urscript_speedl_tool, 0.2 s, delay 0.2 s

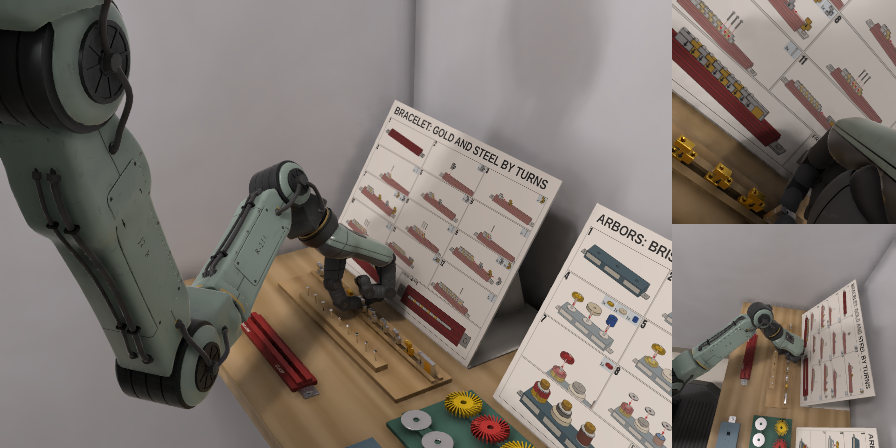R 32 739 1163, 7 99 -13, 91 -1 40, 0, tips 22 45 128, 25 66 130, 8 52 87, -13 49 78. Camera 756, -1 45 89, 100 2 0

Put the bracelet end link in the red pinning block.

speedl(in_tool([0.008, -0.089, -0.087, 0.00, 0.00, 0.00]), a=5)
rq_move(255)
set_thumb([0.000, 0.000, 0.000])
set_index([0.000, 0.000, 0.000])
set_middle([0.000, -0.001, -0.011])
set_ring([0.000, 0.000, -0.009])
